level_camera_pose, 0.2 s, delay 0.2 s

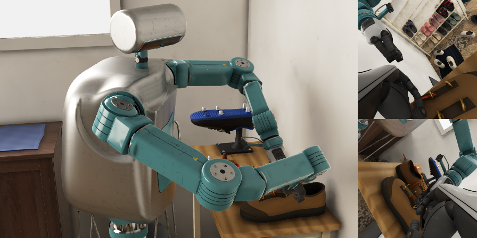R 322 687 1284, 22 94 25, -34 -16 92, 4, tips 18 33 106, 18 61 108, 6 43 74. L 310 726 1395, 14 99 4, -30 0 95, 0, tips 18 -39 107, 19 -51 108, 7 -45 63. Base. Camera 817, -1 32 95, 100 2 0
R580672571522594525466484592004t500500500i500500500m500500500 L577681599514599504470500595000t500500500i500500500m500500500 B500500500

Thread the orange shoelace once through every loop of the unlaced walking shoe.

R580672571522594525466484592005 L575684598505600501470500595000t500494496i501506496
